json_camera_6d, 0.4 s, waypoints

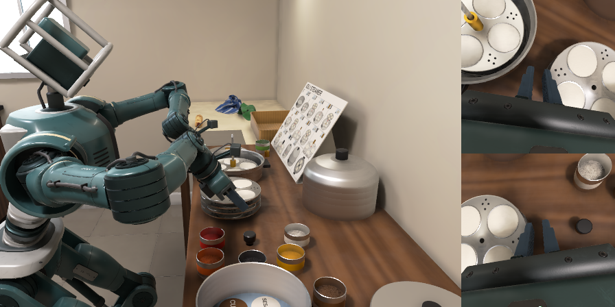R 27 128 921, 61 68 42, 27 31 -91, 16. L -29 62 1107, 60 68 42, 28 32 -91, 16. Base. Camera 1315, -2 -94 -34
{"right": {"position": [0.027, 0.128, 0.921], "rotation": [0.745, -0.667, -0.006, 0.274, 0.314, -0.909], "gripper": 0.016}, "left": {"position": [-0.029, 0.062, 1.107], "rotation": [0.749, -0.663, -0.006, 0.276, 0.319, -0.907], "gripper": 0.016}, "base": [0.000, 0.000, 0.000]}

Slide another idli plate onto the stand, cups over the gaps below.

{"right": {"position": [0.026, 0.114, 0.924], "rotation": [0.746, -0.666, -0.011, 0.275, 0.324, -0.905], "gripper": 0.016}, "left": {"position": [-0.029, 0.051, 1.103], "rotation": [0.749, -0.662, -0.007, 0.274, 0.320, -0.907], "gripper": 0.016}, "base": [0.000, 0.000, 0.000]}
